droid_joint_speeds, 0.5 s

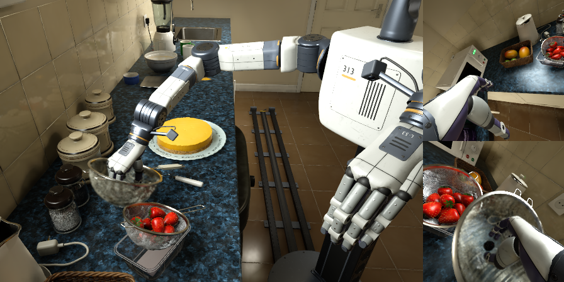R joints 79 49 -94 80 -106 33 -160, 693 -257 98, 11 9 -99, 93 33 13, 36, tips 15 21 124, 24 72 126, 7 72 126, -10 40 66, -21 39 59. L joints 78 57 -45 121 -111 103 -129, 501 253 350, 0 0 -100, -100 0 0, 96, tips 15 12 123, 21 -106 124, 4 -106 125, -13 -107 122, -28 -104 102. Torso joints 794. Base. Camera 849 399 665, -46 -71 -53, -84 54 1

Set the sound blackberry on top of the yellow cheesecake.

[-0.02, -0.02, 0.00, -0.03, 0.00, -0.02, -0.01, 0.70, 0.000, 0.011, 0.000, 0.000, -0.012, 0.000, 0.000, -0.012, 0.000, 0.000, 0.000, 0.000, 0.000, 0.000, 0.000, 0.00, 0.00, 0.00, 0.00, 0.00, 0.00, 0.00, 0.00, 0.000, 0.000, 0.000, 0.000, 0.000, 0.000, 0.000, 0.000, 0.000, 0.000, 0.000, 0.000, 0.000, 0.000, 0.000, 0.000, 0.000, 0.000, 0.000]
